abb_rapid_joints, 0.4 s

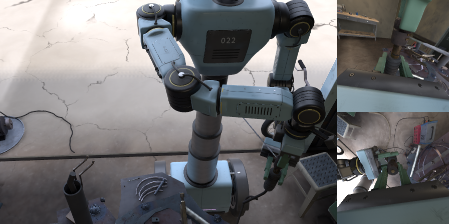R joints 86 -9 -80 65 -98 98 7, 445 118 288, 1 0 -100, 92 -39 1, 30. L joints -11 8 -12 121 -149 27 -23, 456 112 200, 89 -45 -11, -45 -89 1, 33. Torso joints 450. Camera 909 -221 989, -68 3 -73, 4 100 0
T_ROB_R: MoveAbsJ [86.5,-9.5,-80.5,65.4,-98.1,97.8,6.7], vmax, fine, tool0;
T_ROB_R: g_MoveTo 30.1;
T_ROB_L: MoveAbsJ [-10.6,8.5,-12.1,121.1,-148.6,27.3,-23.5], vmax, fine, tool0;
T_ROB_L: g_MoveTo 32.5;
Set_torso [449.8];

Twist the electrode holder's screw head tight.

T_ROB_R: MoveAbsJ [85.6,-9.5,-79.1,65.4,-99.3,98.6,58.5], vmax, fine, tool0;
T_ROB_R: g_MoveTo 0.0;
T_ROB_L: MoveAbsJ [-10.6,8.2,-12.0,121.2,-148.7,27.6,-23.2], vmax, fine, tool0;
T_ROB_L: g_MoveTo 0.0;
